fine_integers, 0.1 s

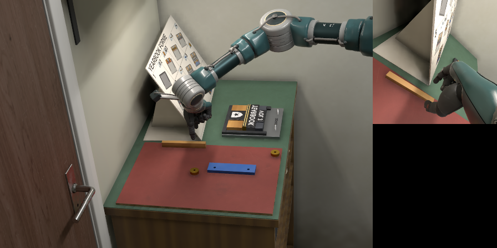R 633 -269 69, 0 0 -100, -11 -99 0, 27, tips 15 18 125, 15 76 125, 6 43 75, -10 41 66, -22 39 60. Base. Camera 476 1348 1096, 9 -85 -52, -99 -6 -9
63265,-26864,6905,-31322,1793,-36,2727,1526,1755,12456,1514,7629,12525,613,4335,7472,-995,4051,6634,-2162,3871,5982,0,0,0

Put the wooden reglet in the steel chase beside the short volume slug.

64027,-26542,6244,-31333,1803,-27,2726,1540,1748,12453,1490,7545,12453,611,4340,7507,-932,4056,6594,-2142,3863,5975,-11,-3,-3
